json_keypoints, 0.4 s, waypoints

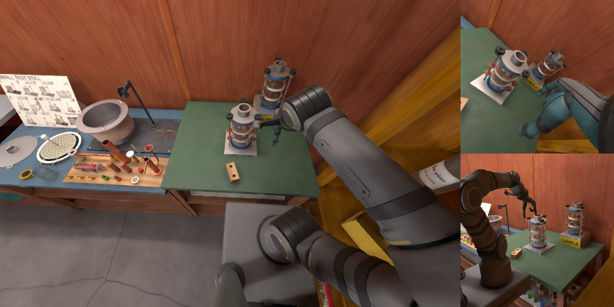R 334 43 295, 0 0 -100, 99 -12 0, 45, tips 13 0 104, 13 79 105, 6 36 62. Base. Camera 8 163 666, 54 3 -84, 6 -100 0
{"arm": {"points": [334.3, 43.4, 414.9, 302.2, 47.3, 294.8, 366.7, 39.4, 294.9], "thumb": [12.9, -0.1, 104.2], "index": [12.8, 78.6, 105.3], "middle": [5.6, 36.5, 61.9]}, "base": [0.0, 0.0, 0.000]}

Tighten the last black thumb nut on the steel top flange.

{"arm": {"points": [332.5, 41.9, 412.6, 300.1, 45.3, 292.7, 364.5, 39.4, 292.5], "thumb": [12.8, 0.1, 104.2], "index": [13.0, 78.8, 105.3], "middle": [5.6, 36.5, 62.0]}, "base": [0.0, -0.1, 0.000]}
